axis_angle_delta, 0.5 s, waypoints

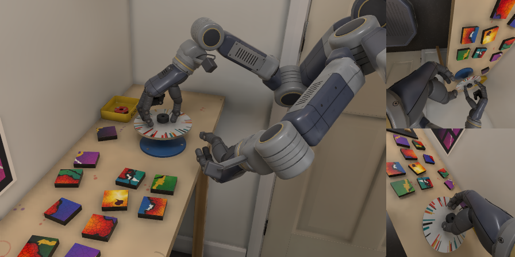R 542 -115 86, 0 0 -100, 87 50 0, 44, tips 16 17 124, 24 76 125, 6 76 125, -10 40 66, -21 39 60. L 408 24 120, 66 -75 1, 2 3 100, 23, tips 15 -28 124, 24 -65 126, 7 -66 125, -10 -41 66, -22 -39 60. Camera 313 641 529, 16 -84 -51, -98 -21 4

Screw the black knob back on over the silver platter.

right position: 0.1 -1.4 0.0; rotation: -0.24 0.91 0.33 0.3; gripper: 4.2; thumb: -0.1 0.2 0.0; index: 0.0 -0.1 0.0; middle: 0.0 -0.2 0.0; ring: 0.0 0.0 0.0; little: 0.0 0.0 0.0
left position: 0.1 0.0 -0.1; rotation: -0.08 0.94 0.32 0.1; gripper: 2.4; thumb: 0.0 0.1 0.0; index: 0.0 0.0 0.0; middle: 0.0 0.0 0.1; ring: 0.0 0.0 0.0; little: 0.0 0.0 0.0
